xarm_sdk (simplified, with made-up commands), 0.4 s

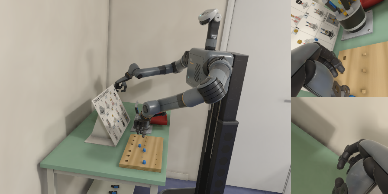R 527 -479 169, -1 0 -100, 94 -33 -1, 7, tips 17 30 107, 25 63 109, 6 44 75, -13 40 67. L 444 109 92, 0 0 -100, -29 96 0, 28, tips 17 -25 124, 26 -69 125, 6 -69 124, -13 -40 67. Base. Camera 692 1313 679, -20 -94 -29, -98 18 8
right.set_servo_cartesian([527.2, -478.6, 169.3, -179.4, 0.1, 70.5])
right.set_gripper_position(62)
right.move_thumb(17.0, 29.8, 107.3)
right.move_index(25.4, 62.9, 108.6)
right.move_middle(5.6, 43.5, 74.6)
right.move_ring(-13.1, 40.4, 66.6)
left.set_servo_cartesian([443.9, 109.4, 92.4, -180.0, 0.3, -163.1])
left.set_gripper_position(246)
left.move_thumb(16.8, -24.7, 123.6)
left.move_index(25.5, -69.0, 124.6)
left.move_middle(5.6, -69.0, 124.2)
left.move_ring(-13.1, -40.3, 67.0)
base.move(0.0, 0.0, 0.0)

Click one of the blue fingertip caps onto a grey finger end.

right.set_servo_cartesian([527.2, -478.9, 169.2, -179.4, 0.1, 70.5])
right.move_thumb(16.9, 29.9, 107.3)
right.move_index(25.3, 63.0, 108.5)
right.move_middle(5.6, 43.5, 74.7)
right.move_ring(-13.1, 40.4, 66.7)
left.set_servo_cartesian([451.4, 137.2, 77.0, -180.4, -0.1, -167.3])
left.move_thumb(16.9, -24.9, 123.9)
left.move_index(25.5, -69.2, 124.6)
left.move_middle(5.6, -68.9, 124.3)
left.move_ring(-13.1, -40.3, 67.1)
